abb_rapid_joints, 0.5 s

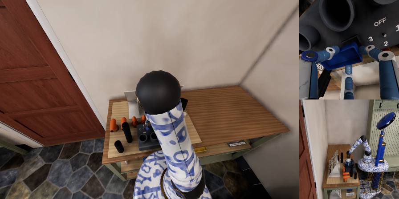R joints -43 22 -34 129 4 33 -22, 401 32 118, 1 -18 -98, 87 49 -8, 48, tips 0 -32 146, 27 16 146, -29 16 146. Torso joints 534. Base. Camera 19 138 779, 68 -11 -73, -16 -99 0
MoveAbsJ [-42.8,22.4,-33.9,129.1,3.9,33.3,-22.4], vmax, fine, tool0;
g_MoveTo 47.9;
Set_thumb [0.0,-32.2,146.1];
Set_index [26.6,15.5,145.7];
Set_middle [-29.0,15.6,146.1];
Set_torso [534.1];
Set_base [0.0,0.0,0.0];

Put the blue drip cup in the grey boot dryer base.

MoveAbsJ [-42.6,27.9,-33.6,123.4,5.1,40.6,-23.8], vmax, fine, tool0;
g_MoveTo 33.3;
Set_thumb [0.0,-22.8,143.2];
Set_index [18.1,10.1,142.2];
Set_middle [-18.4,6.4,142.1];
